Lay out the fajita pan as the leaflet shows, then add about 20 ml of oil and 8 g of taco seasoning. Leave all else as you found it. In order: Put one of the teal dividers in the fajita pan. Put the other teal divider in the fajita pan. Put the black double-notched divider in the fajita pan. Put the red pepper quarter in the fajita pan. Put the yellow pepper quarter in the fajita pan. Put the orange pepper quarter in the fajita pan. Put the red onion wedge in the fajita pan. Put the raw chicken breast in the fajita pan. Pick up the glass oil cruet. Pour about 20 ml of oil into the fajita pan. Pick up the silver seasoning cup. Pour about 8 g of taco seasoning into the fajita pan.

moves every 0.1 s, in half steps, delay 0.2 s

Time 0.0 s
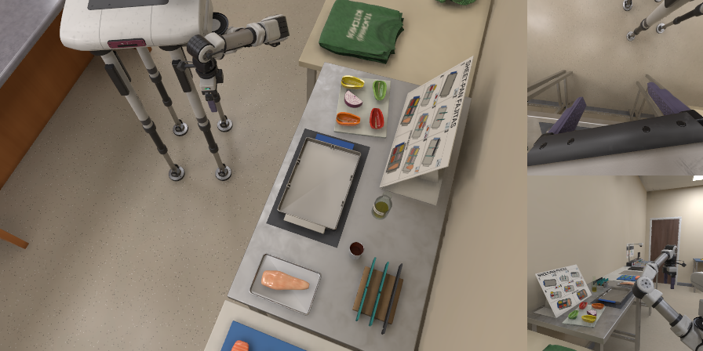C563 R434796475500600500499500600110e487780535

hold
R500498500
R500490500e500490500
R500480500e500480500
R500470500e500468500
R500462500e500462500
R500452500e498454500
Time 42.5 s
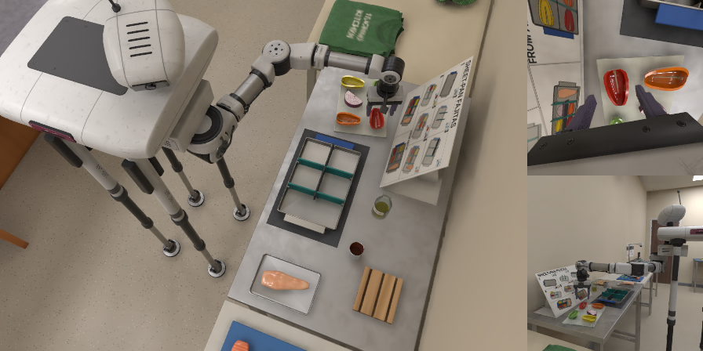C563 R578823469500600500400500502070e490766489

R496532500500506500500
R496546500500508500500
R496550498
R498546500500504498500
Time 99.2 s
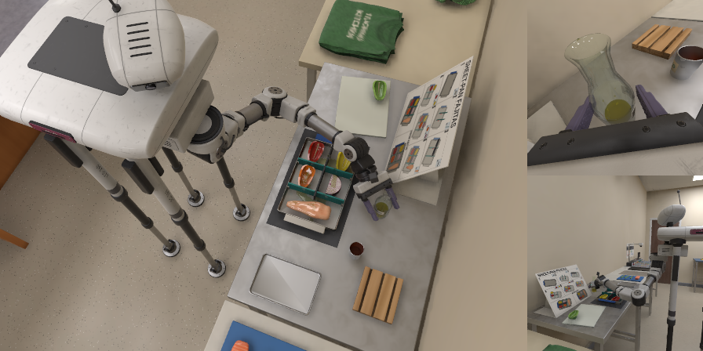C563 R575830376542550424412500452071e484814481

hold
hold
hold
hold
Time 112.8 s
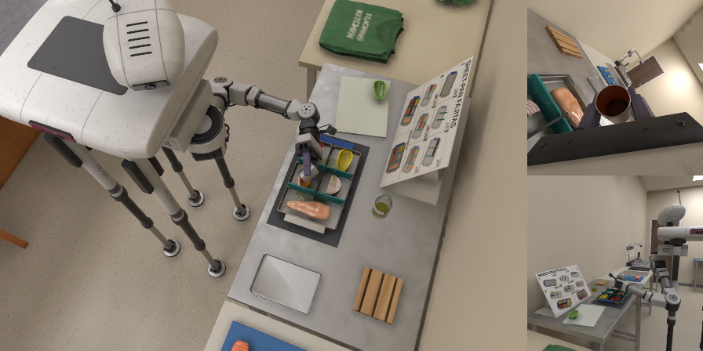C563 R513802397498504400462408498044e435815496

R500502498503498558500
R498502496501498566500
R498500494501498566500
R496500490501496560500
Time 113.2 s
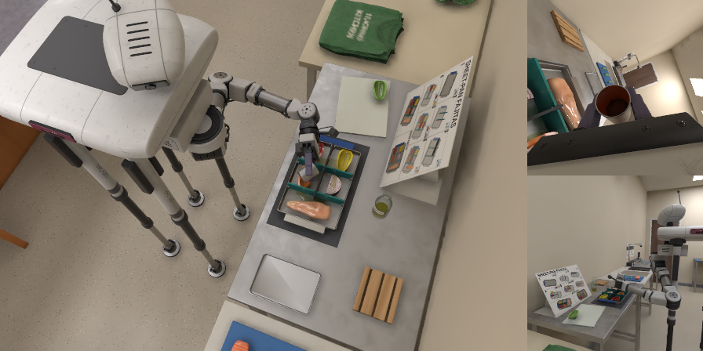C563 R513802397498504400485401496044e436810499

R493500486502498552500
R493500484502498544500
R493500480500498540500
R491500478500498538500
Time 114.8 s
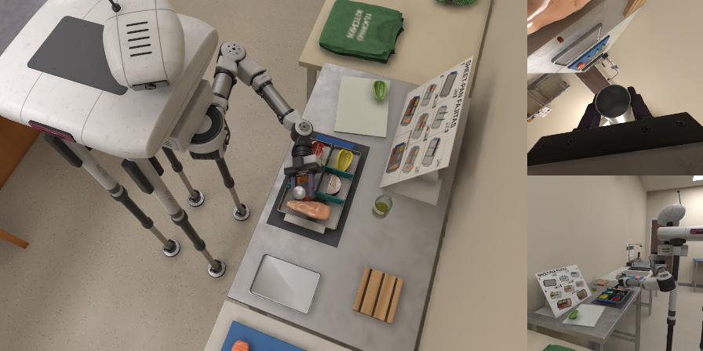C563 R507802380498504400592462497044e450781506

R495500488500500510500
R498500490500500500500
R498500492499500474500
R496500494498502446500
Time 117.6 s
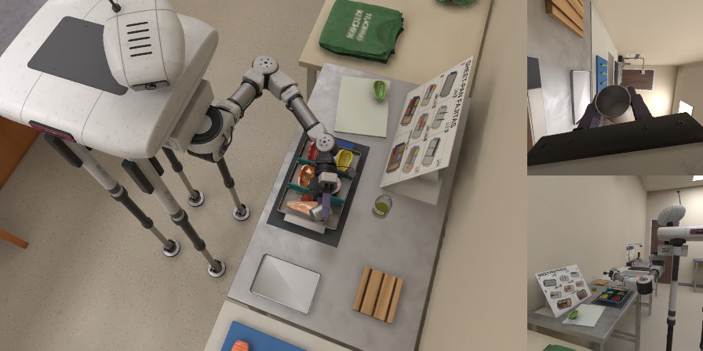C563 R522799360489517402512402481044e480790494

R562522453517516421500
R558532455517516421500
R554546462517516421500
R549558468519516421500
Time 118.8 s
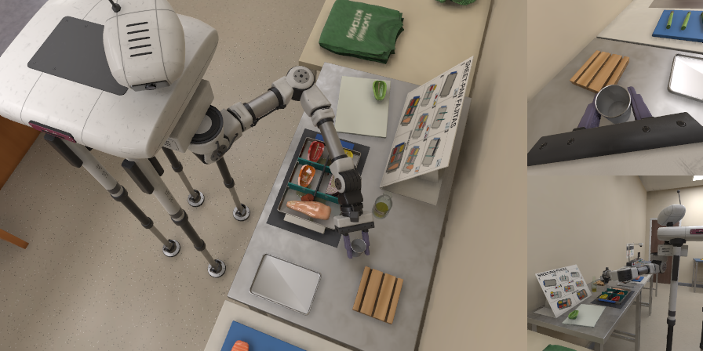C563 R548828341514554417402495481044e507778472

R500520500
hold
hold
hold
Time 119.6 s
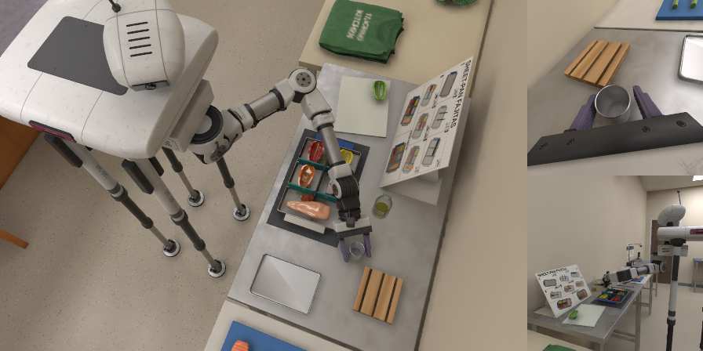C563 R549836341515555418402500481062e508780471

R490450554500500500510
R490436548
R490420542500500500521
R492410536
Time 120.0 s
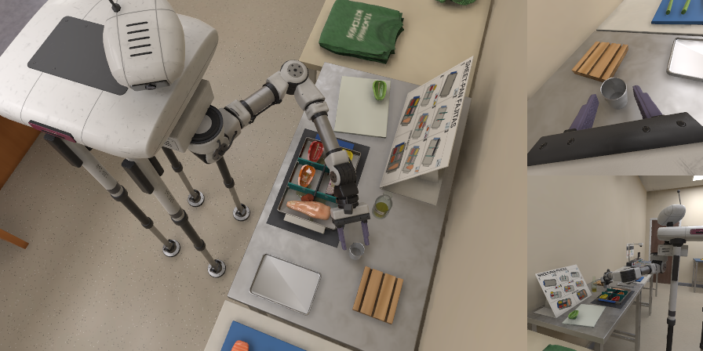C563 R547828350516555418402500481062e500778480

R493410530500502500509
R495426522
R497446516
R498472508
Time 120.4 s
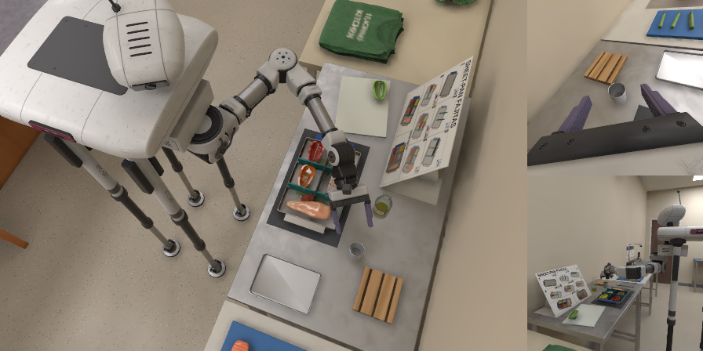C563 R545811358516555418402500481087e493771486

hold
hold
hold
hold
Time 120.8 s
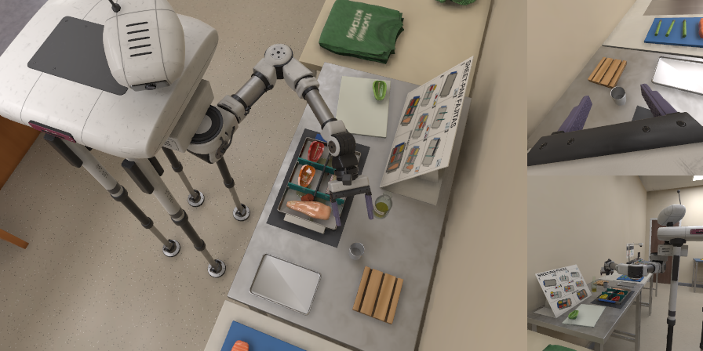C563 R545803360515555418402500482087e491769488

hold
hold
hold
hold
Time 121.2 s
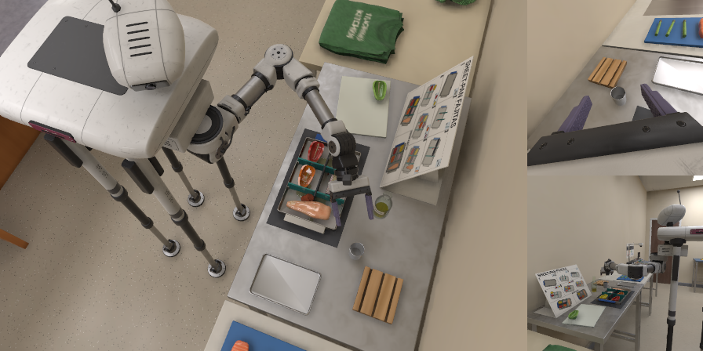C563 R545803360515555418402500482087e491769488

hold
hold
hold
hold
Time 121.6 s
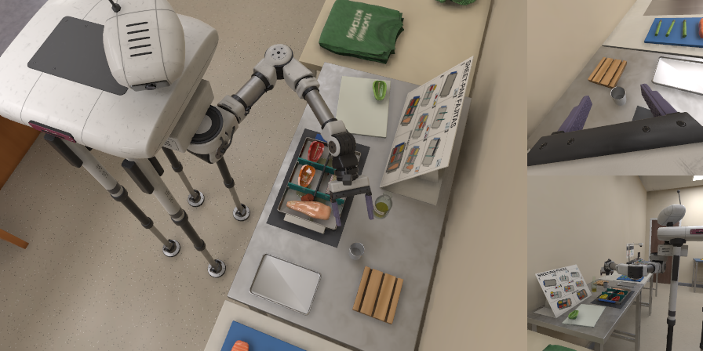C563 R545803360515555418402500482087e491769488

hold
hold
hold
hold
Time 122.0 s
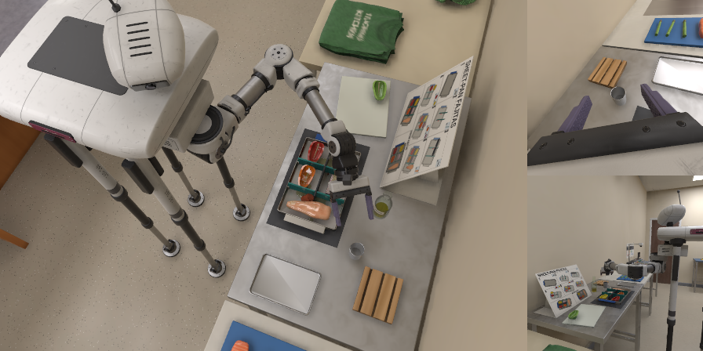C563 R545803360515555418402500482087e491769488

hold
hold
hold
hold
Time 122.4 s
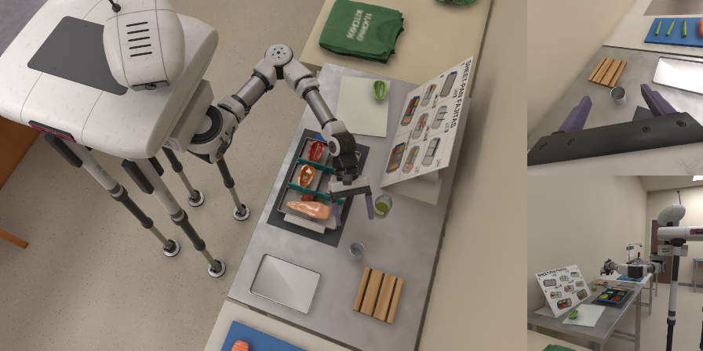C563 R545803360515555418402500482087e491769488

hold
hold
hold
hold
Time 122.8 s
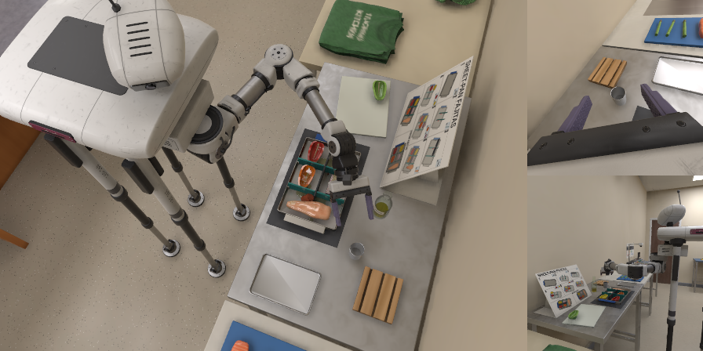C563 R545803360515555418402500482087e491769488

hold
hold
hold
hold
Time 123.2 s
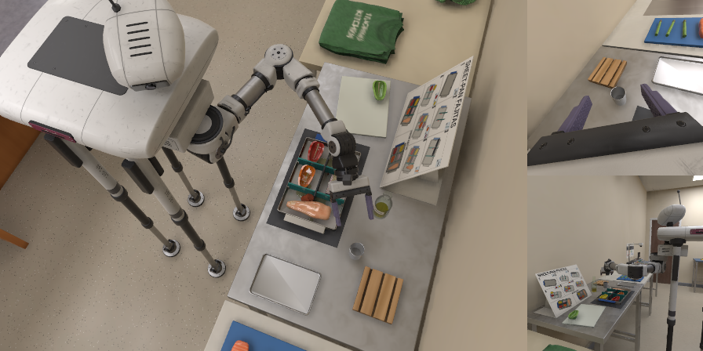C563 R545803360515555418402500482087e491769488

hold
hold
hold
hold
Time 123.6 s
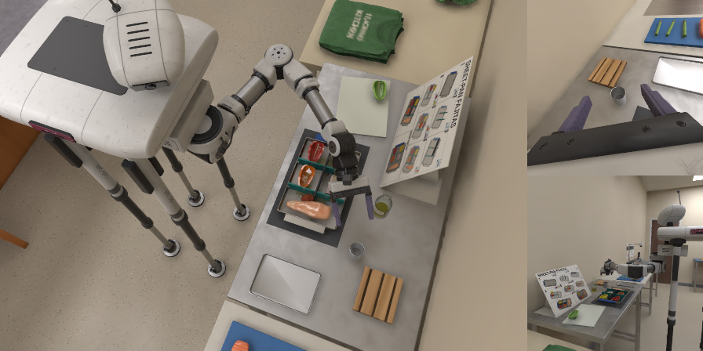C563 R545803360515555418402500482087e491769488

hold
hold
hold
hold
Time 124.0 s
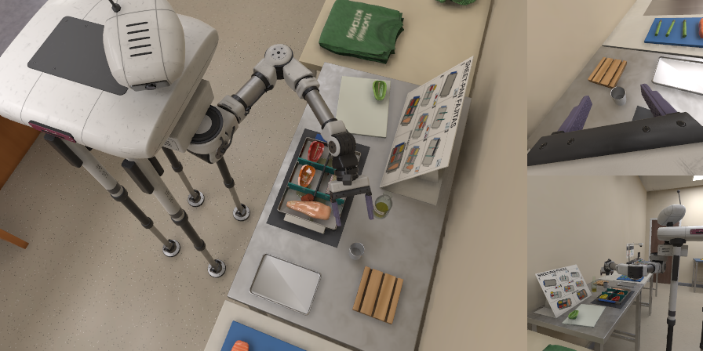C563 R545803360515555418402500482087e491769488

hold
hold
hold
hold
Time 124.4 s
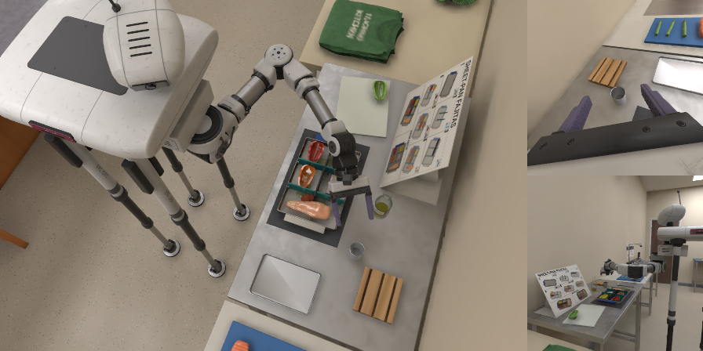C563 R545803360515555418402500482087e491769488

hold
hold
hold
hold
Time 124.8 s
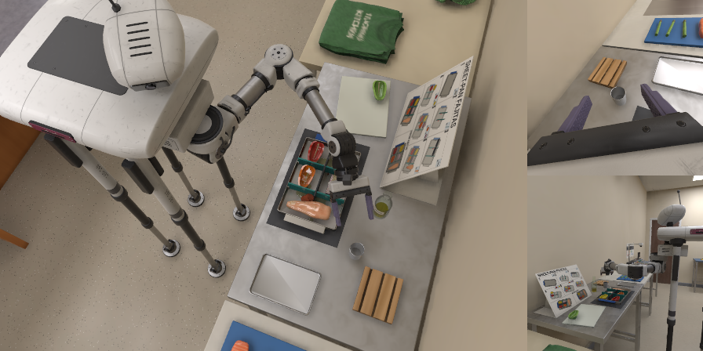C563 R545803360515555418402500482087e491769488

done
